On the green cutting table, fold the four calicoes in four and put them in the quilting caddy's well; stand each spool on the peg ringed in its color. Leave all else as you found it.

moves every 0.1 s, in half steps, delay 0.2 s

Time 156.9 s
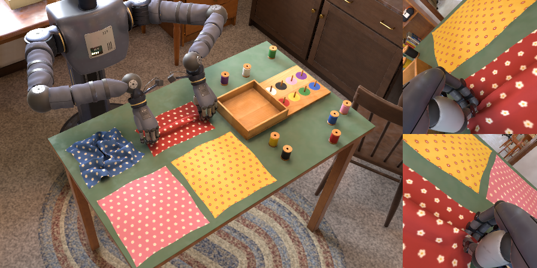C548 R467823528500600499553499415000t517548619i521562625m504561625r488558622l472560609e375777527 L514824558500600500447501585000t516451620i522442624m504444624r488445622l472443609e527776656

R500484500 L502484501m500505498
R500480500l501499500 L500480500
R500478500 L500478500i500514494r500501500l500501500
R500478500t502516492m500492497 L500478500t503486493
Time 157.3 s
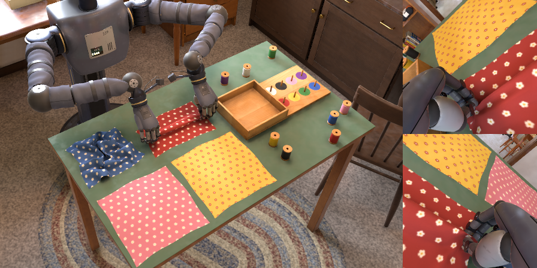C548 R467821528500600500553500415000t517549619i521562625m504561625r488557622l472559609e376776527 L514822558500600500447500585000t515447619i520443625m504446623r488446622l472444609e527775656

R500480500 L500480500t500513506i500500501m500498502r500502500l500502500
R500486500 L500488500t500510506i499503501m500501502r500506500l500506500
Ri499483494r500499500 Li499504500m500502502r500502500l500504500
Li499507499m500504500l501500500
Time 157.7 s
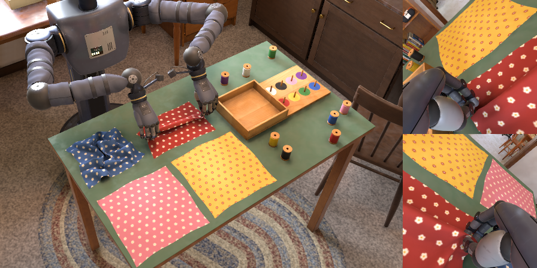C548 R467817528500600500553500415000t517549620i521562625m504561625r488557622l473558609e375774527 L514817558500600500447500585000t515447619i522443625m504447623r488447622l472445609e527773656

Rt502517492 Lt501493497i499507498m501502499
R500506500 L500502500t502480491i499512495m501504497
R500514500l500499500 L499500502t502487495i500508497m500502499
R500520500i498482493m501491496r500499500 Lt501497499i500503499m500501500
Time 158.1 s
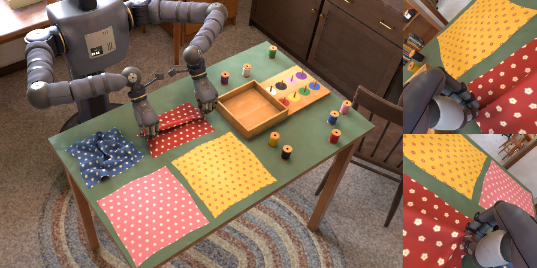C548 R467815528500600500553500415000t517549620i522562626m503560625r488556622l473558609e376773527 L514816558500600500447500585000t515456624i521446626m504449625r488449622l473447609e527773656

R500524500t502517491 L497500503t501499500i500502499m500500501
R500524500 L497498503t500502500i500500499m500498500r500498500l499498500
R500522500 L496496505t500513501i500490501m500489501r499489501l498489501
R500516500t502513493i500484494m501494497r500502500l499502501 L496496505t500526501i500477501m500479500r500478501l498479501
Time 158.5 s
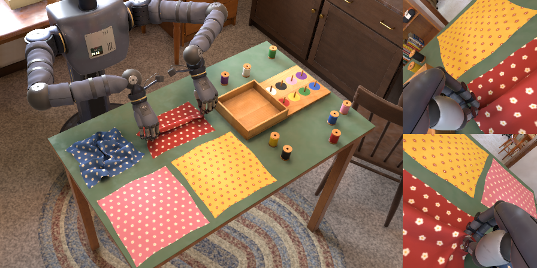C548 R467819528500600500553500415000t516549620i521562626m504560625r488555622l473557609e376775527 L514816558500600500447500585000t515455624i522446626m504448625r488449622l473447610e527772656

Rt500495501i500497498m500504499r500509501l499510501 L496496505t500527501i499477500m500477500r500476500l500479500
Rt499473504i500512500m500515500r500521500l498519501 L496496505t500519500r501484499
Rt499466504i500517500r500517500l501521499 L496498505m500492500r500491499l502490499
Rt499471503i500517501m500514501 L494498504r500496499l501494499
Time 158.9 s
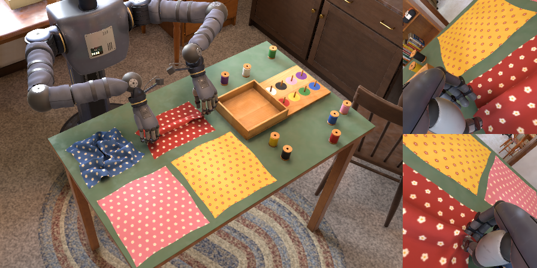C548 R467822528500600500553500415000t516548620i521562625m504561625r488558622l472560610e375776527 L513814559500600500447500585034t515477625i522426626m504429626r487429623l471428611e527772657

Rt499486501m500507500r500508500l501507499 L494498504
Ri500502500 L496498505m500499500
Rl500501500 L496500505
L496500505
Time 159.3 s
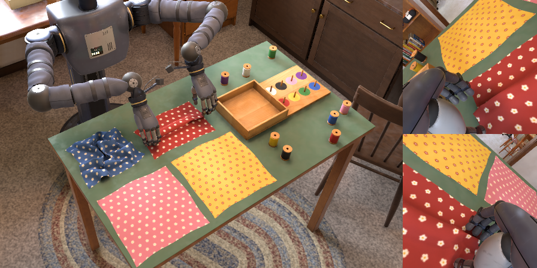C548 R467822528500600500553500415049t515515624i521579626m504578625r488576622l473581609e375776527 L512813560500600500447500585050t515486625i521421626m504421626r488420622l472418609e527772657

L494500504
R500498500 L494502506
R500492500 L496502507
R500482500 L496502505
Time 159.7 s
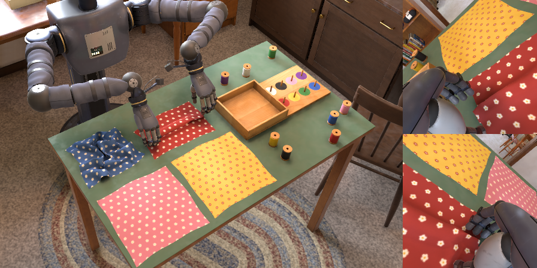C548 R467822528500600500553500415050t515514625i521579626m504579625r488580622l472582609e375776527 L511813561500600500447500585050t515486625i521421626m504421626r487420621l472418609e527771658

R499476502 L496502505
R499476504 L496502505
R498478506 L496502505
R495482509 L496504505
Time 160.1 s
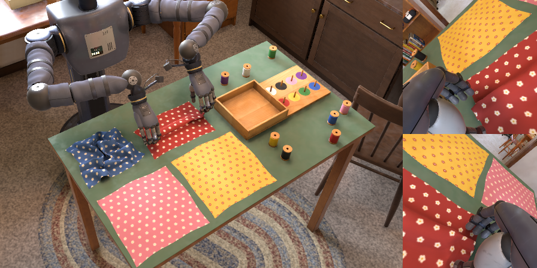C548 R467818528500600500553500415050t515514625i521579626m504579625r488580622l472582609e375774527 L510813562500600500447500585050t515486625i521421626m504421626r487420621l472418609e527771659

R492486512 L496504505
R488492515 L497504503
R487498519
R488502515
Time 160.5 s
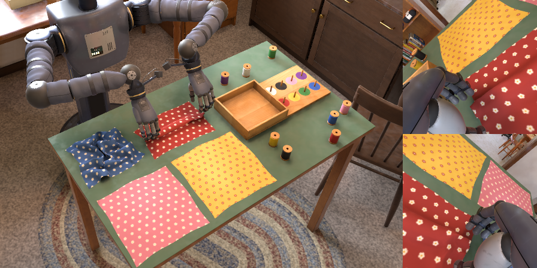C548 R466814530500600500553500415050t515514625i521579626m504579625r488580622l472582609e375772527 L509813563500600500447500585050t515486625i521421626m504421626r487420621l472418609e527771659

hold
hold
hold
R499502504t500509500i500491500m500492500r500491500l500491500 L498504506t500491500i500509500m500509500r500508500l500509500
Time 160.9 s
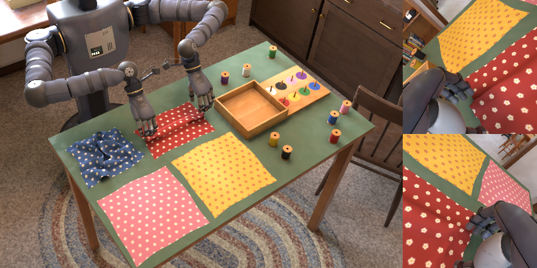C548 R463813533500600500553500415050t515514625i521579626m504579625r488580622l472582609e374772527 L509813564500600500447500585050t515486625i521421626m504421626r487420621l472418609e527771659

R495504509500498500500t500513500i500488500m500488500r500488500l500488500 L494504511500498500500t500488500i500512500m500512500r500512500l500512500
R491506514t500513500i500487500m500488500r500487499l500488500 L492506516t500488500i500513500m500513500r500512500l500512500
R488508515500498500500t500511500i500494500r500494499l500495500 L489506520t500490500i500506500m500506500r500510500l500505500
R488510517t500505500i500494500m500495500r500494500l500495500 L489510520t500496500i500506500m500506500r500505500l500505500
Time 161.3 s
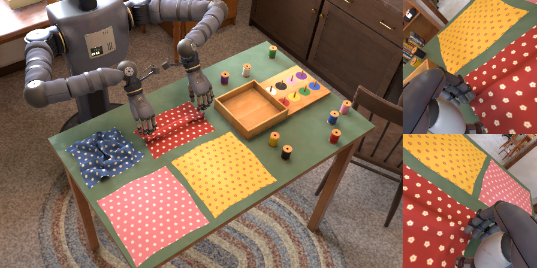C548 R463813534500600500554500416032t515523625i521570626m504570625r488571622l472572609e373772527 L508813565500600500446500584032t515477625i521430626m504430626r487429622l472428609e527772660

R488512517t500502499i500497499m500499500l500496500 L489512520500498500500t500496500r500504500l500504500
R490516516500498500500t501511497i500492498m500496499r500497500 L489516520t501494498i500505499m500503499
R491520514t500501500i500499500m500498500 L490518518500498500500t500498500i500501500r500501500
R492522512502498501500 L493522514
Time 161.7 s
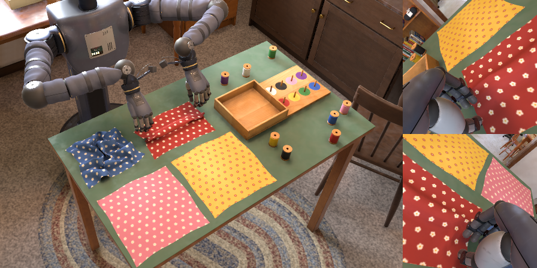C548 R461815537500600500554500416019t515530625i521563626m504564625r488564622l472566609e372772527 L506815569500600500445500584019t515471625i521437626m504437626r487436622l472433609e528772663

R493524508502498501500 L494524511
R496526505 L497526508500498500500e501500504
R499524504500498500500 L498526506
R499520502 L499520504
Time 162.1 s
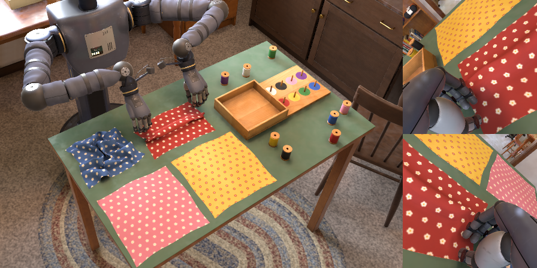C548 R459819539500600500555500417015t515532624i521562625m504563625r488563621l472565609e371774526 L504819572500600500445500583016t515469625i521438626m504438625r488437622l472435609e528774665

R500514500 L497516501
R500508500 L500508500
L500504500
hold
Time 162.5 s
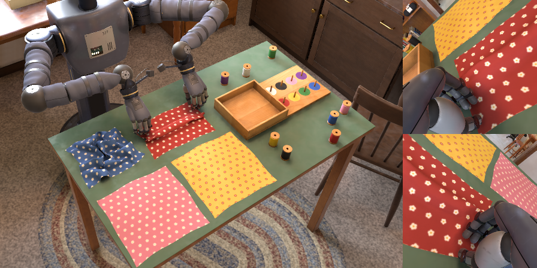C548 R458823540500600500556500417016t515532625i521562625m504563625r488563621l472565609e371776526 L504823573500600500444500583016t515469625i521438626m504438625r488437622l472435609e528775665

hold
L500504500
R500504500
L500506500
R500506500 L500506500
R499504502 L499506502
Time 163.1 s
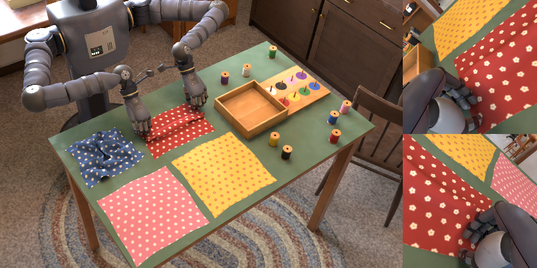C548 R458823540500600500556500417016t515532625i521562625m504563625r488563621l472565609e371776526 L504823573500600500444500583016t515469625i521438626m504438625r488437622l472435609e528775665

R499504504 L499508504
R495504509 L495508509
R492506512 L491508514t500501500
R488504515 L488508517
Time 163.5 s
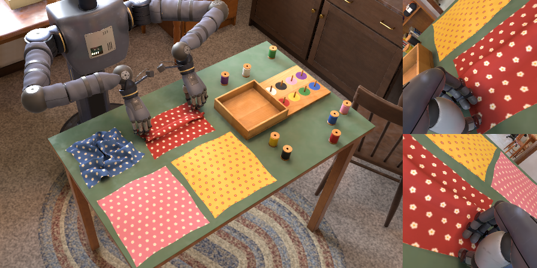C548 R458823540500600500556500417016t515532625i521562625m504563625r488563621l472565609e371776526 L503823573500600500444500583015t515468625i521438626m504438625r488437622l472435609e529775665

R488506517 L487508519i500500499
R487506519t500498500 L487508521t500502500
R487504519 L487508521
R487504521i501500500 L487508521
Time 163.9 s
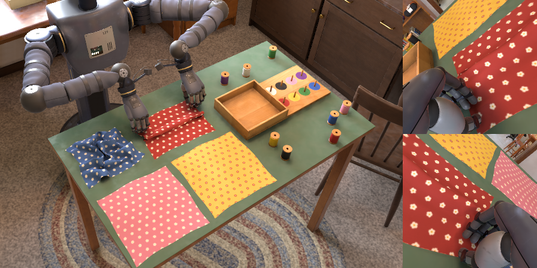C548 R456823543500600500556500417015t515532624i521562626m504563625r488563621l472565609e370776526 L501823576501600499444501583015t515468624i521438625m504438625r488437622l472435609e529776667

R487506519 L487508521t500504501
R487506519 L487508521t501500500r500504500l500505500
R487504519 L487508521t501495499i500502500m500501500
R487504519 L487508521t501491498i500504499m500502500
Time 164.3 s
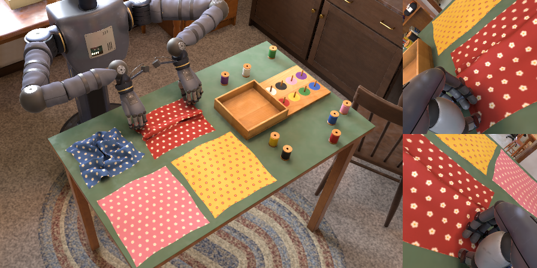C548 R453823547500600500556500417016t515531624i521562625m504563625r488563621l472565609e369776526 L498823580501600499444501583014t515467624i521438625m504438625r488437622l472435609e529776669

R487506519 L487508521r500502500
R487506519i499500500 L487508519t500497499r500502500l501501500
R490506518 L490508518t499510502i500497501m500497501r500496500l500495500
R491504514 L490508516i500495502l500495500
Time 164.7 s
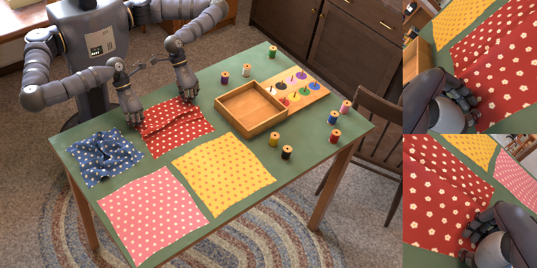C548 R450823551500600500556500417016t515531624i522562625m504563625r488563621l472565609e369776526 L495824584501600499444501583004t516459622i521441624m504440624r488441622l472440609e529776671

R494506511 L494508513t499508502l500496500
R497506508 L495510509t500504501m500498501
hold
Lm500501500
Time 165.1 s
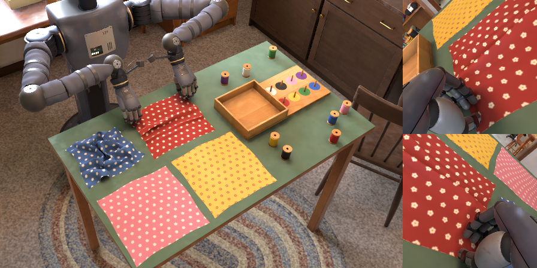C548 R448823554500600500556500417016t515531624i521562625m504563625r488563621l472565609e369776526 L493823587501600499444501583016t515467624i521437626m504437625r487438622l472435609e529776672

hold
Rt501499501 Li501501500
R501502498t501498501 L499508502t500502501
R503496499500498500500 L500502500i501502500m500499500
R506488496500496500500 L504494495502502501500i500502500
R508480490t499500500 L508484490
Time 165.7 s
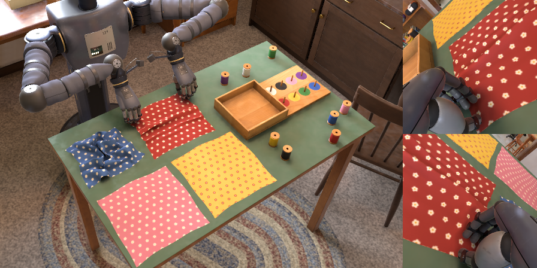C548 R448823555500600500556500417016t515531625i521562625m504563625r488563621l472565609e369776526 L493823587501600499444501583017t515469624i521436626m504438625r487437622l472435609e529776673

R512478483500498500500t499494499i500508500m500508500r500508500l500508500 L510478482501502503500t500507500i499493500m500492500r500492500l500492500
R517478476500498500500t499486499i500515500m500513500r500513500l500513500 L515478475t500514500i500485500m500487500r500484500l500487500
R520482471500496500500m500513500r500513500l500513500 L519482470500502500500m500487500r500486500l500487500
R520486471m500508500r500509500l500508500 L519488469t500508499l500492500
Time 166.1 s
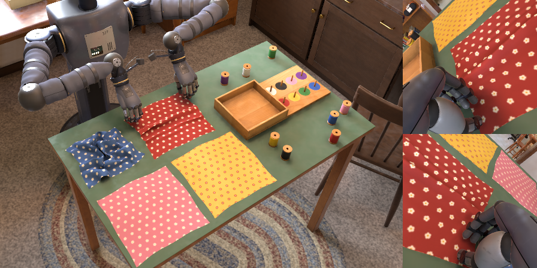C548 R449820553500600500558500418018t515530625i521562625m504563625r488563621l472565609e369774526 L494821586500600500445500583018t515470625i521437626m504437625r487437622l472435609e529775672

R522490472500496500500m500504500r500504500 L520492467500502500500
R523494470 L522494467
R524496468500498500500 L522498467500502500500
R524500468500498500500 L520500467500502500500
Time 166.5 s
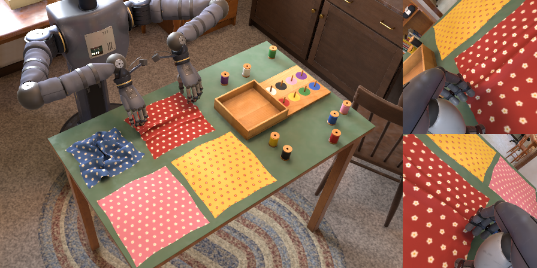C548 R453816547500600500559500420045t515516624i521577625m504577625r488578622l472580609e368772526 L498817579500600500446500584046t515484624i521423626m504423625r487422622l472421609e529774668

R524504468498496499500 L520504467500502500500
R523510470498496499500 L522508467500502500500e496494480
R520514473 L519514469
R517518476500498500500 L517518474
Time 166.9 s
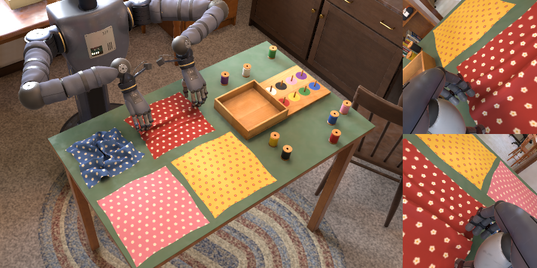C548 R459815540499600500562500421047t515516624i521577625m504578625r488578622l472580609e369773526 L503816571499600501447499585047t515484624i522423626m504422625r487422622l472420610e528774664

R512520483 L510522482500502500500
R505520491 L506520494
R503514499 L503514499
R500508500 L500508500
